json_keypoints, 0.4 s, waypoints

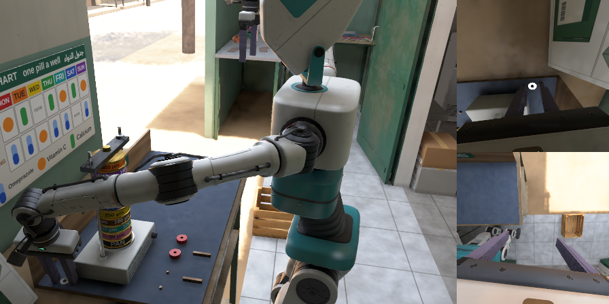R 373 -415 1279, 0 0 -100, 0 -100 0, 128. L 542 508 887, 6 -23 -97, 97 25 0, 33. Base. Camera -65 1078 1596, 29 -86 -43, -94 -33 3
{"right": {"points": [372.9, -414.6, 1398.9, 372.9, -340.6, 1278.9, 372.9, -488.6, 1278.9]}, "left": {"points": [534.7, 536.2, 1003.6, 567.9, 514.7, 887.3, 516.6, 501.4, 887.1]}, "base": [0.0, 0.0, 0.000]}

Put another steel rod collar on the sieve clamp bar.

{"left": {"points": [534.0, 537.5, 1003.6, 567.2, 516.0, 887.3, 515.9, 502.7, 887.1]}}
